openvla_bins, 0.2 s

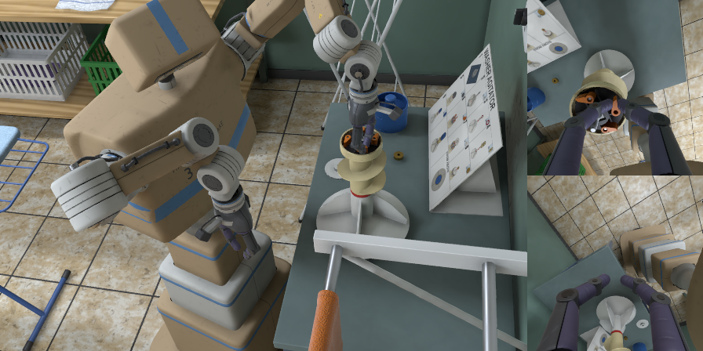R -45 150 1225, 13 68 72, -69 -46 55, 14, tips 0 -15 146, 0 15 147. L 231 -70 1382, 13 68 72, -51 67 -54, 4, tips 0 11 146, 0 -10 147. Base. Camera 1325, -13 -68 -72

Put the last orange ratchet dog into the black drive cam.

128 128 128 128 128 128 29 128 128 128 128 128 128 128 128 128 128 128 128 7 128 134 130 128 120 130 128 128 128
